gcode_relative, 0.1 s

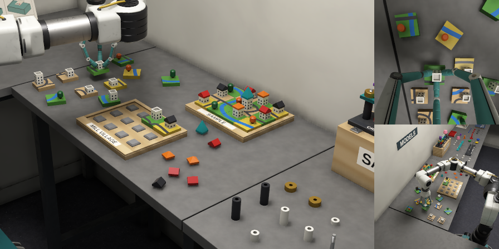R 541 45 57, 0 0 -100, -57 -82 0, 21, tips 0 -17 199, 16 10 199, -14 8 199. Base. Camera -401 -1537 833, 56 67 -48, 77 -63 1

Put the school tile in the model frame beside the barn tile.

G91 G1 X-4.9 Y-21.3 Z5.9 A-0.2 B-0.1 C0.3 S6.0
